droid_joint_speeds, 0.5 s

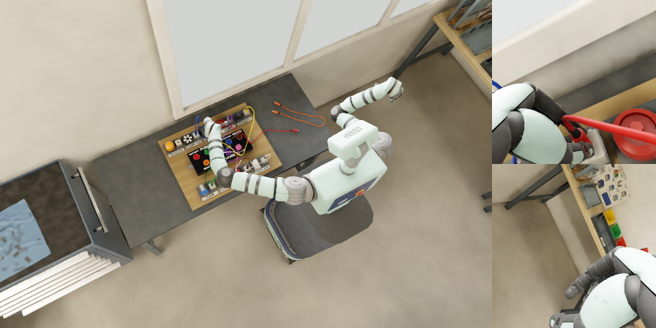R joints 68 5 65 132 -36 -122 8, 269 -520 1059, -25 -4 -97, 17 -99 0, 11, tips 13 23 104, 13 55 105, 5 37 62. L joints 65 68 -70 74 91 -42 55, 629 354 875, 1 -32 -95, -98 -21 6, 0, tips 13 -30 104, 15 -49 106, 6 -38 52. Torso joints 242. Base. Camera -154 722 2694, 26 -22 -94, -47 -88 7

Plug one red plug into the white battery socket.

[0.00, 0.00, 0.00, -0.01, -0.01, 0.00, 0.01, 0.87, 0.000, 0.000, 0.000, 0.000, 0.000, 0.000, 0.000, 0.000, 0.000, -0.03, -0.04, -0.01, -0.04, -0.03, 0.04, -0.01, 1.00, 0.000, 0.000, 0.000, 0.000, 0.000, 0.000, 0.000, 0.000, 0.000, 0.000, 0.000, 0.000, 0.000]
